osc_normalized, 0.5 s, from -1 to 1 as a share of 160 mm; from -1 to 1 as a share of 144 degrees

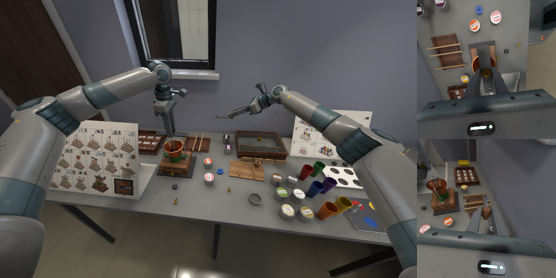R 855 -51 270, 32 75 -57, 92 -39 0, 27. L 659 236 261, 0 0 -100, -100 2 0, 32. Base. Camera 144 9 640, 78 8 -62, 10 -100 0

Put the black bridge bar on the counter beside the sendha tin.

[0.000, 0.000, 0.000, 0.000, 0.000, 0.000, 1.00, -0.535, -0.444, -0.051, 0.001, -0.002, 0.000, 0.66, 0.000, 0.000, 0.000]
